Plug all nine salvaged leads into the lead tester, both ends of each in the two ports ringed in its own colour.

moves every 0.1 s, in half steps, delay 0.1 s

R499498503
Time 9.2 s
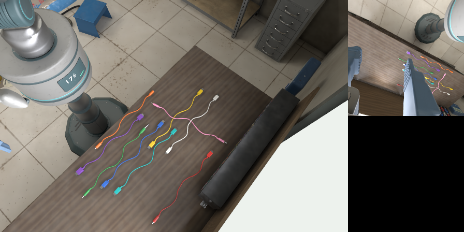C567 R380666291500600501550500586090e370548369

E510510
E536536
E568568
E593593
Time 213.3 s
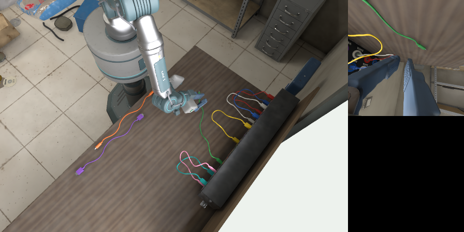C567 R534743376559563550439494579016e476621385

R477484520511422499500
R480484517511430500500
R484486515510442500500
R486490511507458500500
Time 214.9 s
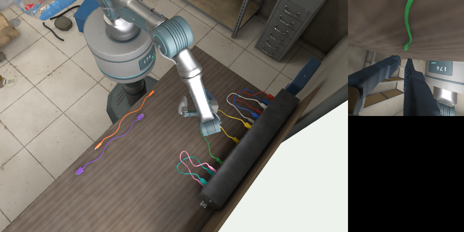C567 R533754390491547588401489495016e500651382

hold
hold
R500514500500498500500
R500530498502496500500
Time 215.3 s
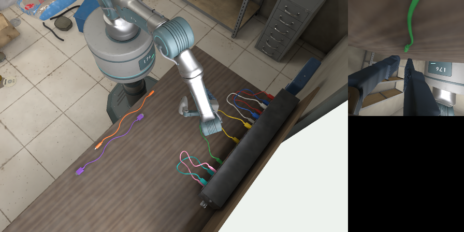C567 R533754390490547588401489495016e500652382

R498534500
R498524502502500500500
R498512502
hold
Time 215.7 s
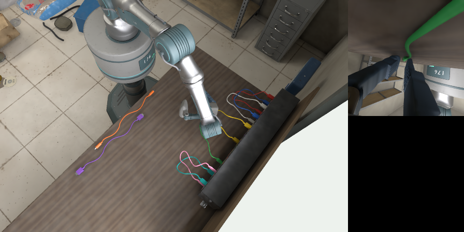C567 R533760389489546588401489493016e501658381

R498504502500500500491
hold
hold
hold
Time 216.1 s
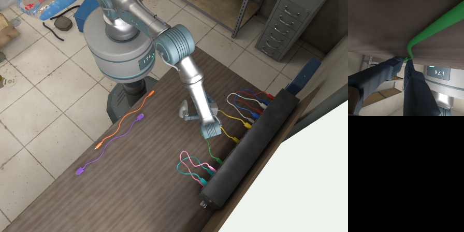C567 R533760389489545588401489493007e501658381

hold
R498504502500500500497
hold
hold
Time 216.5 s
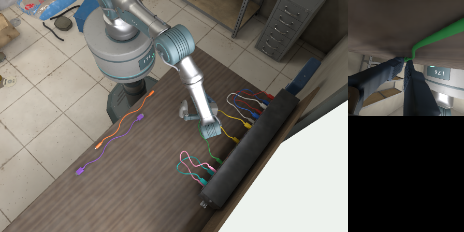C567 R533760389489545588401490493006e501658381

hold
R498482502
R498458502
R499438504498500500507
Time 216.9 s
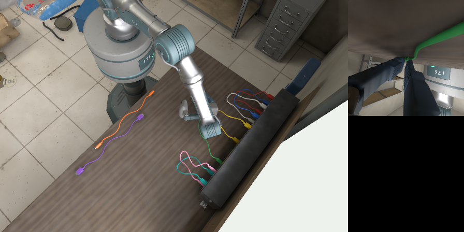C567 R533757389489545588401489493000e501655382

R499422504
R499430504
R498462502
R500490502502500502500
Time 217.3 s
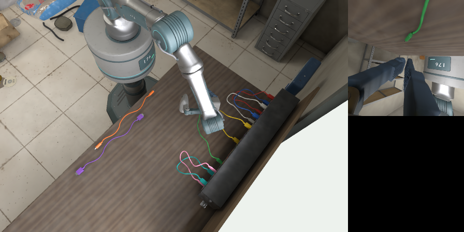C567 R533744389489547588401489494004e499645384

hold
hold
hold
R498520502500512500512
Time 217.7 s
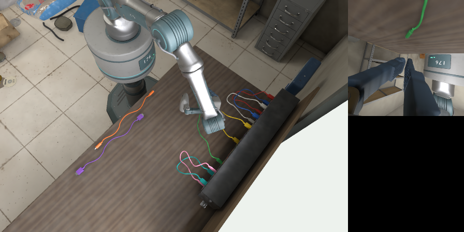C567 R533744389489546588401489494004e499645384

R500544502500524500500
R500558500500528500500
R502560501500524500500
R501552502500516500500
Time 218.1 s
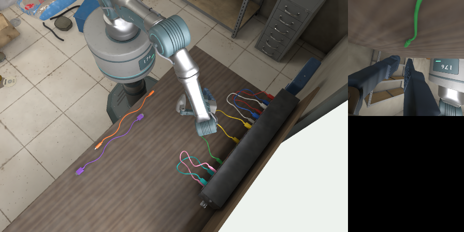C567 R533754389503545589401489509016e496651380

R499538503
R499518503
R499506503500502500492
hold
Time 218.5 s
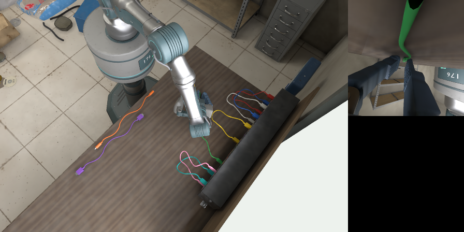C567 R533760389507547588402489514016e496653379

hold
hold
hold
hold
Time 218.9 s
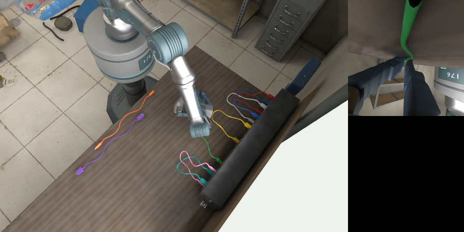C567 R533760389508547588402489514007e496653379

R499496503
R499488503
R499478503
R497476503
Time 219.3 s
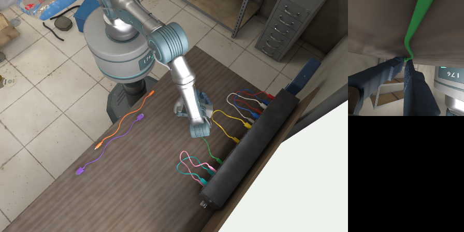C567 R533758389508546589402489515007e495652379

R498484505
R500492504
hold
hold
R499476503
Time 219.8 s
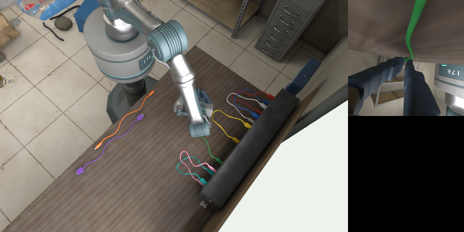C567 R533756389508545589402488515007e495651379

R499452503
R499432503
R502424499500504500500
R519428476500524500500
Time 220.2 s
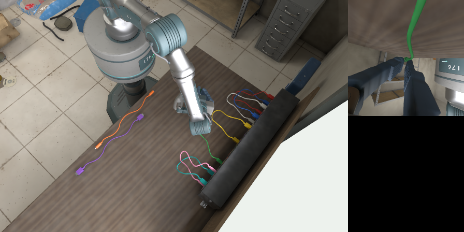C567 R533746389508545589402489515007e493641382

R535440452500548500500
R544454433502564499500
R549466426502572499500
R553472422500576500500
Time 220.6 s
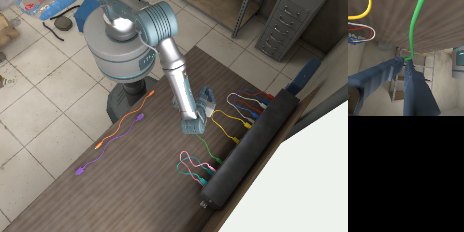C567 R541734378540545580414488550007e483632381

R552472420500578500500
R548474419500578500500
R545476417498576499500
R539478416498576499500
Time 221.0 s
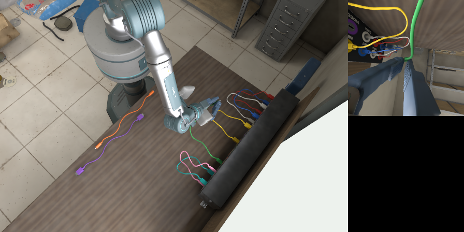C567 R552729360576545546454488588007e476624384

R531480416500578500500
R519484419500580500500
R506490419498580500500
R481502422499578502500
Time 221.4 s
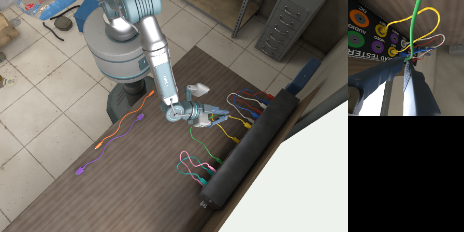C567 R558726342589545498509488599007e476616390

R462516427501574502500
R469528435500560500500
R492534445498542501500
R519532454499522501500
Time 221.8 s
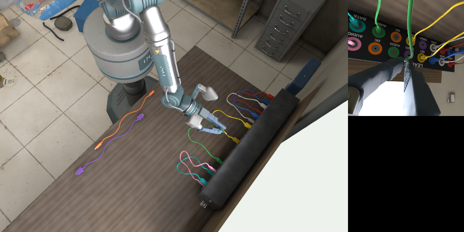C567 R552730326578546457553487584007e480617392

R534528463
R532516472
R524506481
R514498493
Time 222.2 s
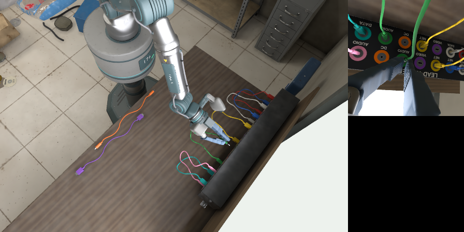C567 R559735318575546453558488580007e485623389

hold
hold
R500498503
hold
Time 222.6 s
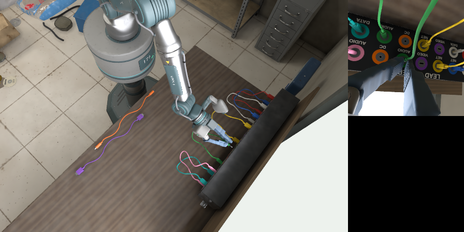C567 R560735317575546452558488580007e485623389

R503498500500502503500
R505498497502502504500
R507496495
R504496496
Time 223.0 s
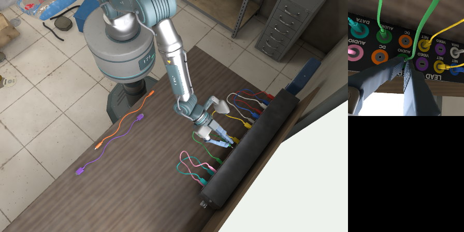C567 R561735316574548452559488580007e486623389

R504496498
R504496498
R503498500
hold
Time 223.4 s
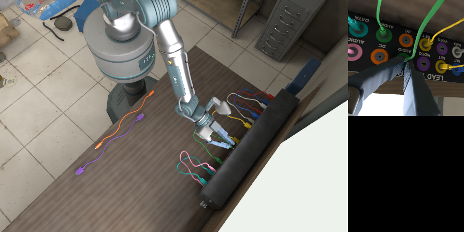C567 R562735315574548452559488580007e486624389

hold
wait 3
R499494501
hold
hold
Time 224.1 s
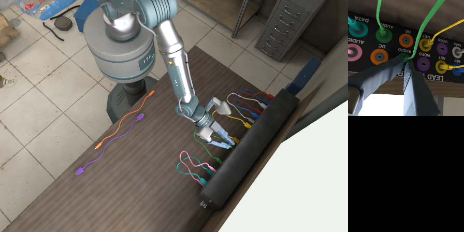C567 R562735315574548452559488580007e486624389

hold
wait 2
R501498501
R503496500
R504496498
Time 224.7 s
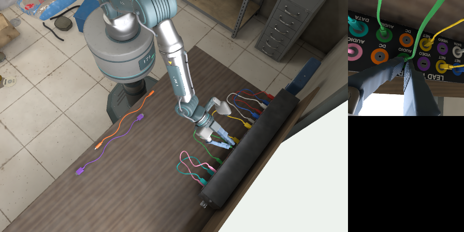C567 R562735315574548452559488580007e486624389

R505496497
hold
hold
hold
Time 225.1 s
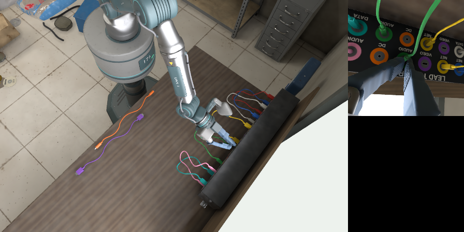C567 R563735314574548452559488580006e486624389

hold
hold
hold
R500496503500500500510
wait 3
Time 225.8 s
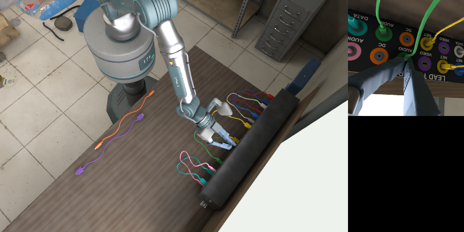C567 R563735314574548452559488580016e486624389

hold
R499498504
R501498508
R498504511493506507500
R491514513484514515500
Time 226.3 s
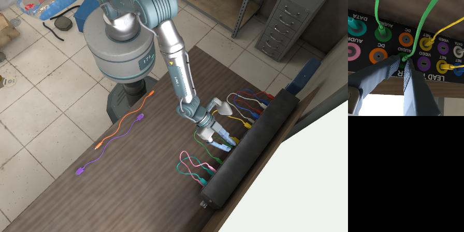C567 R563736315572549450561491579016e487624390

R492518512486512515500
R493516504494506508500
R496508498
R496502498
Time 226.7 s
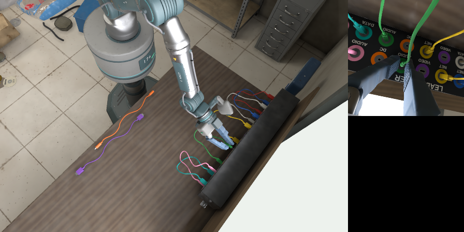C567 R562740316565550443565500576016e490625391

hold
hold
R500496503500500500484
hold
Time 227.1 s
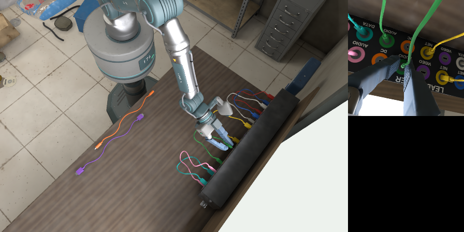C567 R561740316565550444565500576014e490625391

hold
hold
R501496502501500502500
R507496496508500509500
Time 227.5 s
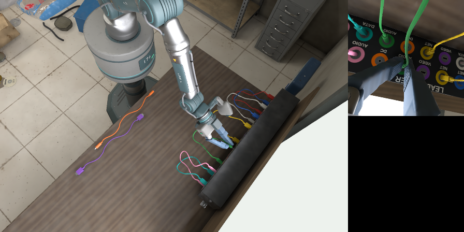C567 R561740316565551444565500576008e490624391

R513494491513500515500
R515494487510500512500
R518494484
R521496482
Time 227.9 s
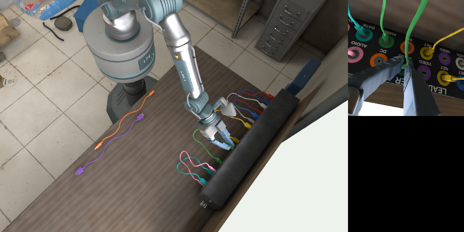C567 R563739314560561448565500576008e490623392

R522496483496500498500
R522496483493500495500
R524496482493500492500
R524496482493500492500
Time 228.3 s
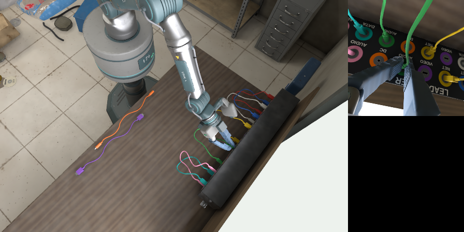C567 R563739314561559447566500575008e491624392

R521496484
R512496492495498494500
R504496499
R498496504
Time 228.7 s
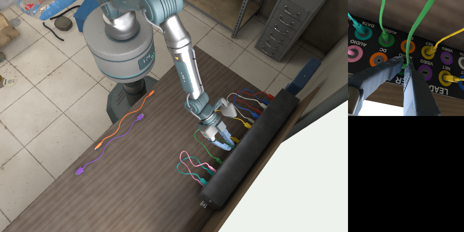C567 R563739314562557446565500576008e491624392

R495496507
R494498508
hold
hold
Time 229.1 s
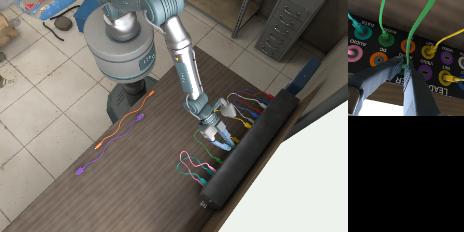C567 R563739314563556446565500576008e490624392

R494498508500500500510
R494498508500500500508
hold
hold
R497496505
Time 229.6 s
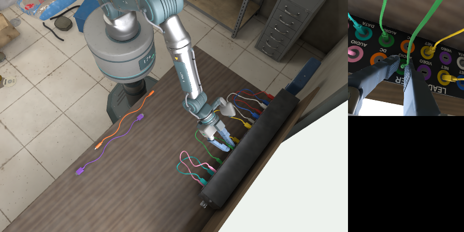C567 R562739315563556446565500576016e490623392

R484488519
R469474532
R456458544
R445452550
